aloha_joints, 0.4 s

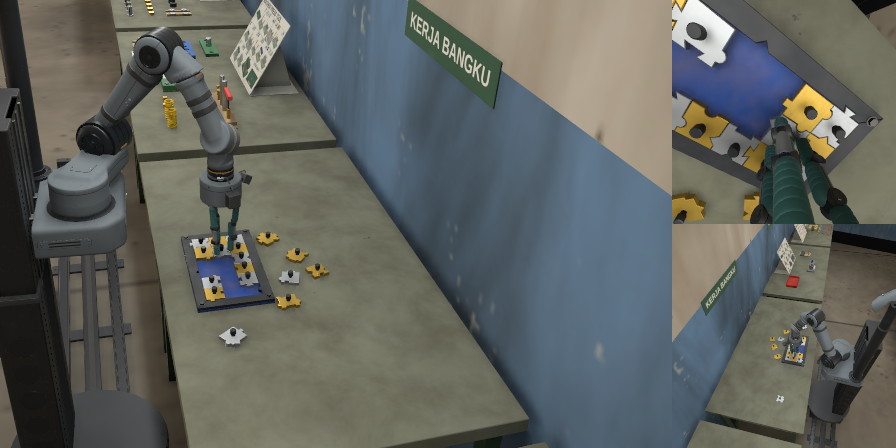R joints -68 98 27 124 -8 34 59, 383 -6 26, 0 0 -100, -99 14 1, 29. Torso joints 758. Base. Camera 218 -1612 1074, 24 82 -52, 97 -24 6
[-1.181, 1.705, 0.475, 2.164, -0.148, 0.590, 1.030, 0.23, 0.758, 0.000, 0.000, 0.000]

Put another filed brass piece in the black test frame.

[-1.161, 1.657, 0.433, 2.131, -0.173, 0.678, 0.987, 0.23, 0.758, 0.000, 0.000, 0.000]
